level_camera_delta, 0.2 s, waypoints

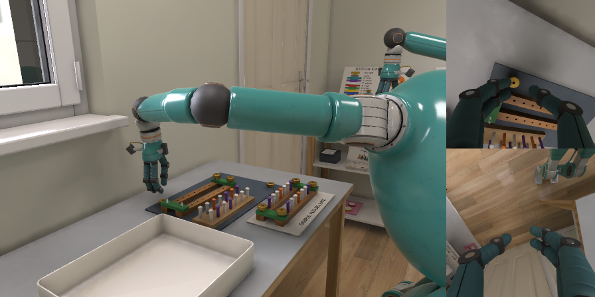R 612 200 1305, 0 100 0, -80 0 -60, 30, tips 0 -24 145, 12 23 147, -12 23 147. L -196 380 980, 8 99 12, 27 -14 95, 28, tips 0 22 145, 12 -23 146, -12 -23 146. Base. Camera 445, -1 27 96, 100 2 0

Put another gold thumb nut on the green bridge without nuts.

R500500500t500500500i500500500m500500500 L501500499495460497501t500502501i500500501m500500501 B500500500
